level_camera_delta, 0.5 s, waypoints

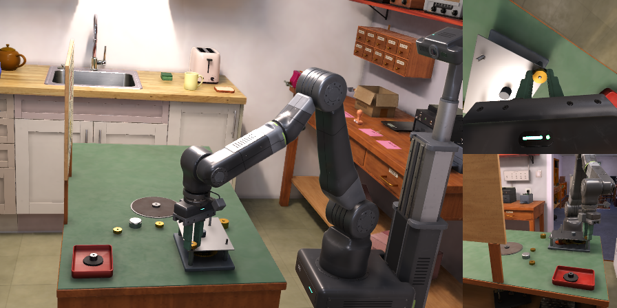R -30 719 1376, 0 100 0, -67 0 -74, 24. Base. Camera 798, 3 32 95, 99 -10 0

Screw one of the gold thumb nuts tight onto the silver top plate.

R500500500500625500486 B500500500
